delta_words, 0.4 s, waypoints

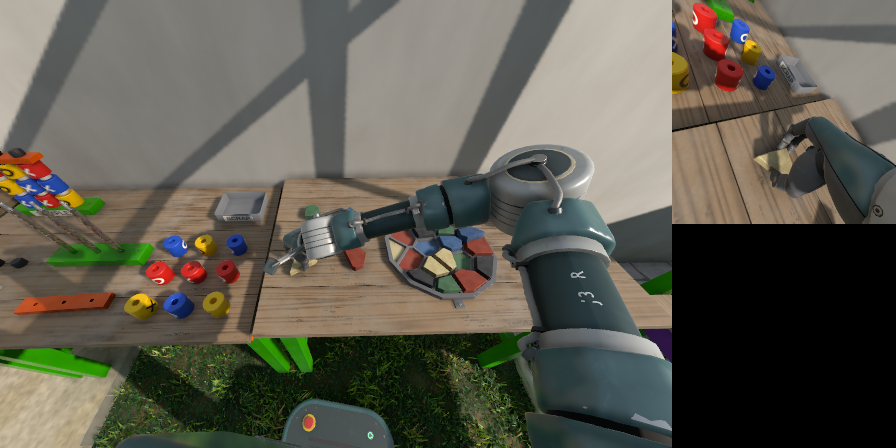R -101 526 336, 0 100 0, -60 1 80, 32, tips 15 24 124, 24 70 125, 6 71 125, -10 40 63, -21 40 57. Base. Camera 550, 0 74 67, 100 0 0

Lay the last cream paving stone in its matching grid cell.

R right 4 up 34 away 2 cw 2 close 16t502524493i498487497m500487496r500500495l500501497 B500500500
